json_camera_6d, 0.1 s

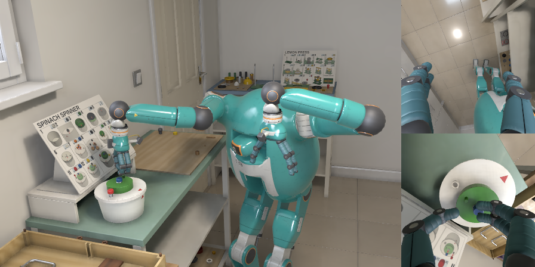R -294 144 1516, -3 96 29, 48 27 -83, 27, tips 0 -23 129, 12 20 130, -12 22 130. L 231 99 1318, 5 94 33, -76 -18 62, 126, tips 0 75 145, 12 -74 147, -12 -74 147. Base. Camera 775, -5 -94 -33
{"right": {"position": [-0.294, 0.144, 1.516], "rotation": [0.877, -0.114, 0.467, 0.479, 0.271, -0.835], "gripper": 0.027, "thumb": [0.000, -0.023, 0.129], "index": [0.012, 0.020, 0.130], "middle": [-0.012, 0.022, 0.130]}, "left": {"position": [0.231, 0.099, 1.318], "rotation": [-0.646, 0.284, -0.709, -0.762, -0.177, 0.623], "gripper": 0.126, "thumb": [0.000, 0.075, 0.145], "index": [0.012, -0.074, 0.147], "middle": [-0.012, -0.074, 0.147]}, "base": [0.000, 0.000, 0.000]}

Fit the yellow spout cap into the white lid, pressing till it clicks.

{"right": {"position": [-0.285, 0.121, 1.562], "rotation": [0.877, -0.123, 0.464, 0.479, 0.271, -0.835], "gripper": 0.029, "thumb": [0.000, -0.024, 0.129], "index": [0.012, 0.022, 0.130], "middle": [-0.012, 0.022, 0.130]}, "left": {"position": [0.231, 0.099, 1.319], "rotation": [-0.646, 0.284, -0.709, -0.762, -0.177, 0.623], "gripper": 0.126, "thumb": [0.000, 0.075, 0.145], "index": [0.012, -0.074, 0.147], "middle": [-0.012, -0.074, 0.147]}, "base": [0.000, 0.000, 0.000]}
